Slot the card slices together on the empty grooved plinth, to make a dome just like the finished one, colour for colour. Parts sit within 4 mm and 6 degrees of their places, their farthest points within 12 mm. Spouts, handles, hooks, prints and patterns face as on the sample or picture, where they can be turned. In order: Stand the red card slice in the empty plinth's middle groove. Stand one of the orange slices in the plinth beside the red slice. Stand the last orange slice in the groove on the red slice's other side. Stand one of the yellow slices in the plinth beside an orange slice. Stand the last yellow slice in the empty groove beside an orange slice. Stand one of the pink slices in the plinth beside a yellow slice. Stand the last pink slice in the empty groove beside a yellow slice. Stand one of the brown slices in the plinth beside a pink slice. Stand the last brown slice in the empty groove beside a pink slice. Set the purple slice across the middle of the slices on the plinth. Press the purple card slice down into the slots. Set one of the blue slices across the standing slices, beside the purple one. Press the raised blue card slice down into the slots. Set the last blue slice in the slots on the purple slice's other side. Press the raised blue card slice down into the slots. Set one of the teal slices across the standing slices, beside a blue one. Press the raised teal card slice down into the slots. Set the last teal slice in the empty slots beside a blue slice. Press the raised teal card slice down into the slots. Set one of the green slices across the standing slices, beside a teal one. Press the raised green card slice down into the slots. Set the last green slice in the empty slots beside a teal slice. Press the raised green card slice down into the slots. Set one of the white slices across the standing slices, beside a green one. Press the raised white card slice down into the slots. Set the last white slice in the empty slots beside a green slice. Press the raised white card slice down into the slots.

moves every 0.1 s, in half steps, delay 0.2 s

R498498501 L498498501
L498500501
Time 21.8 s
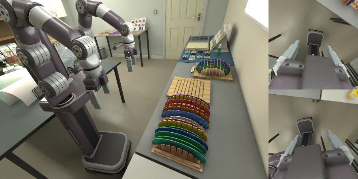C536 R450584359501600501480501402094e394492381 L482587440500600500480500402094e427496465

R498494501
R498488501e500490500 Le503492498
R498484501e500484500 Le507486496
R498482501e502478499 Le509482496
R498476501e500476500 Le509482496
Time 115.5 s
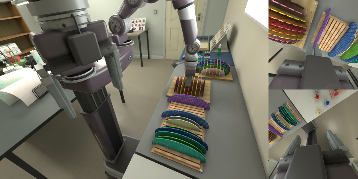C536 R472536300501600500425501434094e441445352 L564613408501600501468501405010e537492420

L498552494
L498552501499502498500
L499548503
L498540501
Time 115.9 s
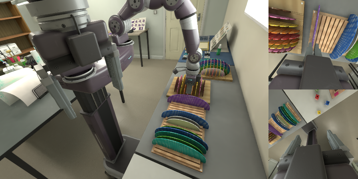C536 R472536300501600501425501434094e441445352 L564623403500600500455500411010e539501415

L497528502
L498512501
hold
hold
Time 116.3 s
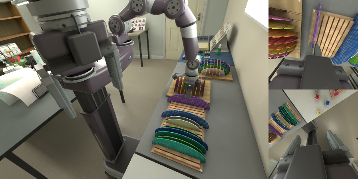C536 R472536300501600501425501434094e441445352 L564631403500600500454500411010e540509414

hold
hold
hold
L499498503
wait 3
L498500501500500500490
hold
hold
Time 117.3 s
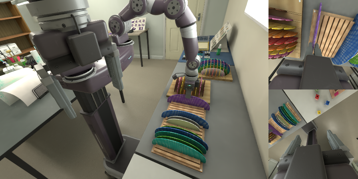C536 R472536300501600501425501434094e441445352 L565631403500600500454500411010e540509414

hold
L499490503
L499474503
L499450503
L498422501500500500500
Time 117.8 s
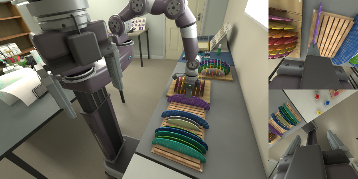C536 R472536300501600501425501434094e441445352 L564631403500600500455500411002e540509414

L502404511
L507402524
L518414545
L530434569
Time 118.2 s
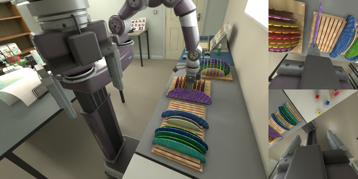C536 R472536300501600501425501434094e441445352 L565619403501600500455500411002e537496416

L536456586
L540476596
L543490599
L543498599
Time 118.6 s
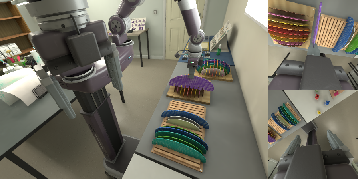C536 R472536300501600501425501434094e441445351 L570602416500600499455499411002e536485427

L541502597
L539506597
L533508581
L524512556
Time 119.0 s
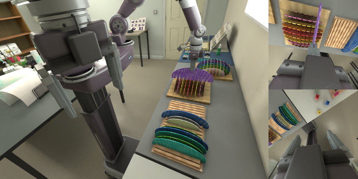C536 R472536300501600501425501434094e441445351 L578601434500600499455499411002e541486440

L511512531
hold
L499500503501500497500
hold
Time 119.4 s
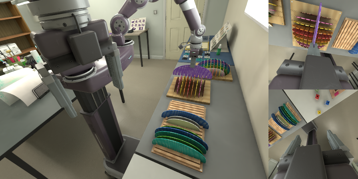C536 R472536300501600500425501434094e441445351 L585604449500600500455500411002e543490448

hold
hold
L496502501
L496508501
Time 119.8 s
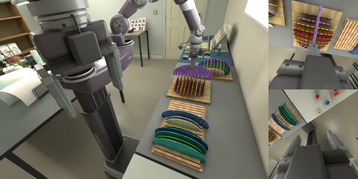C536 R472536300501600500425501434094e441445352 L585604449501600500455500411002e543491448

L497518499
L497526499
L497544499
L498558501
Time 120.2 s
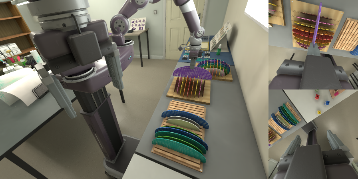C536 R472536300501600500425501434094e441445352 L585607449501600500455500411002e544492448

L498566501
L498560501
L497546502
L497528502
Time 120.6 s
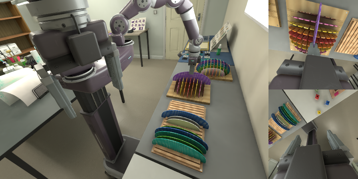C536 R472536300501600501425501434094e441445351 L585617449501600499455500411002e547501448

L498512501
hold
hold
hold
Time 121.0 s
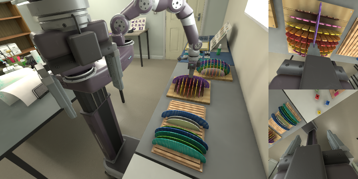C536 R472536300501600500425501434094e441445352 L585624449501600500455500411002e548507448

L498500501500500500510
L498500501500500500508
hold
hold
L497494499
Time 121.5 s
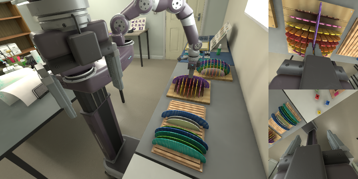C536 R472536300501600500425501434094e441445352 L585624449501600500455500411010e548507448

L497478499
Re500502500 L497464499e501466497
L493470490
L491488482
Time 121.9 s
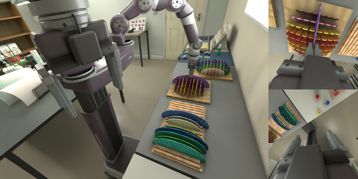C536 R472536300501600500425501434094e441445352 L585623449501600500455500411010e548506448

L494504484
L497512492
L497520499
L497524502
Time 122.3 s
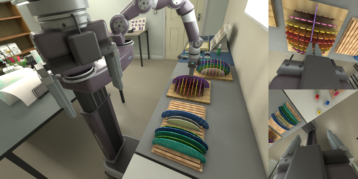C536 R472536300501600500425501434094e441445352 L584620447501600500455500411010e548502447

L497524502
L498518501
hold
L496506501
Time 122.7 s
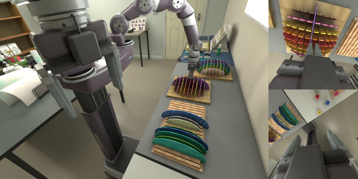C536 R472536300501600500425501434094e441445352 L584624447501600500455500411010e549506446

hold
hold
L494488499
L492470491
L484450470
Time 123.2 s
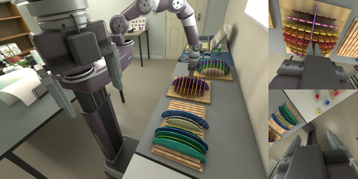C536 R472536300501600501425501434094e441445352 L584625446501600500455501411010e549507446

L469442444
L459450421
L455468408
L453486401
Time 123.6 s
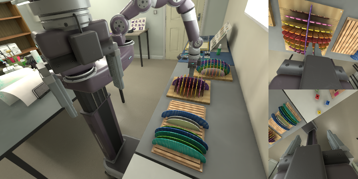C536 R472536300500600500425501434094e441445352 L581617440501600500455500411010e546498442

L453494401
L454498403
L451498403
L451498403498500501500
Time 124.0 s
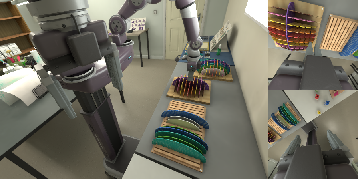C536 R472536300501600500425501434094e441445352 L573613423501600500455501411010e541493428

L450498401
L452498400
L453498401
L453500401
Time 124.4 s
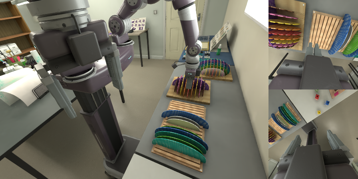C536 R472536300501600500425501434094e441445352 L562612400501600501455501411010e535492413

L454502406
L459514417498500501500
L466528436
L479542461
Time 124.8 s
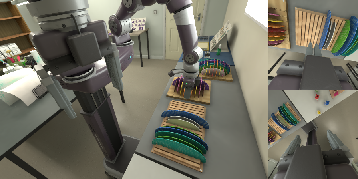C536 R472536300501600500425501434094e441445352 L553613382501600501455501411010e527494400

L492550484
L499554498
L499552503
L498544501
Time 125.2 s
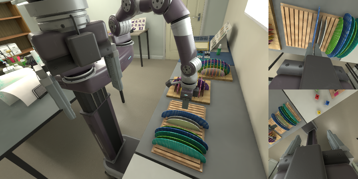C536 R472536300501600501425501434094e441445352 L548619370500600501455501411010e525502393

L498534501
L498520501
hold
hold
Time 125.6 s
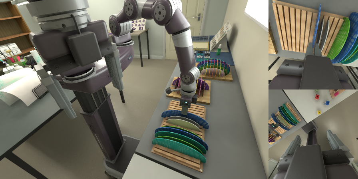C536 R472536300501600501425501434094e441445352 L548630370500600500455500411010e526511392

hold
L499498503500500500490
hold
hold
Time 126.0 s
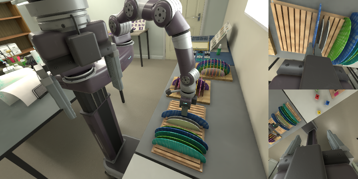C536 R472536300501600501425501434094e441445352 L548632370500600500455500411010e526512392

hold
L499488503
L499470503
L498442504
L498412504
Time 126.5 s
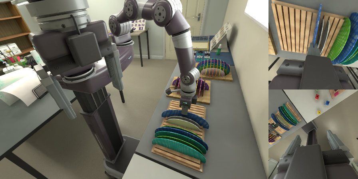C536 R472536300501600501425501434094e441445352 L548630370500600500455500411002e526511392

L503396515
L512396533
L525412558
L537436584
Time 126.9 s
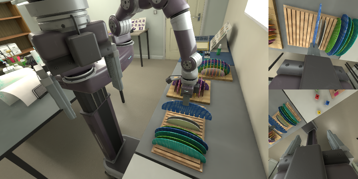C536 R472536300501600501425501434094e441445352 L548612372501600500455500411002e524497395

L545462600
L548482607
L546492609
L548496607
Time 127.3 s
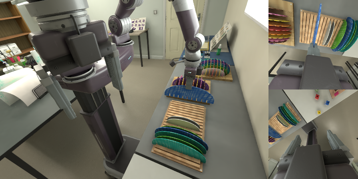C536 R472536300501600501425501434094e441445351 L555601386500600499455500411002e526484407

L548498607
L548500610
L546500609
L546500609
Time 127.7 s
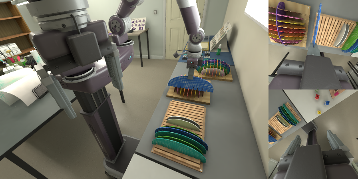C536 R472536300501600501425501434094e441445352 L567600410500600499455499411002e533483421

L548500607
L551500608
L547504606
L546510604
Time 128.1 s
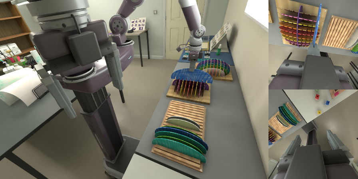C536 R472536300501600501425501434094e441445352 L577600433500600499455499411002e539484436

L539514590
L526520564
L513518534
hold
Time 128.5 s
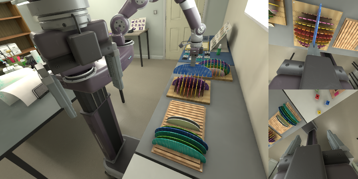C536 R472536300501600501425501434094e441445352 L585602450500600499455499411002e543490449

L499500503
L497498499
hold
hold
